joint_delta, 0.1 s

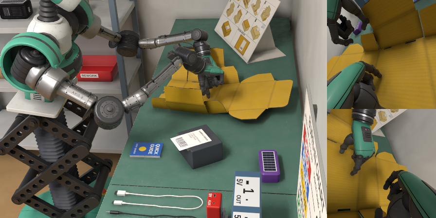R joints 65 14 -48 80 46 -69 -5, 620 28 95, 12 -2 -99, 64 76 6, 27, tips 15 18 108, 16 76 107, 7 43 72, -10 40 62, -21 40 55. L joints 50 28 -25 76 69 -82 -52, 584 173 16, -1 -2 -100, -35 94 -1, 53, tips 16 1 124, 16 -91 126, 6 -43 71, -10 -41 63, -21 -39 57. Torso joints 201. Base. Camera 708 -1508 982, -15 84 -53, 99 13 -8

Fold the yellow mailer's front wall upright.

R461516515583470500588503t500497499i499503500m500501502r500500501l500500503 L495497497485495510491499t499499500i498498499m500500500r500500500l500500501 B500500500
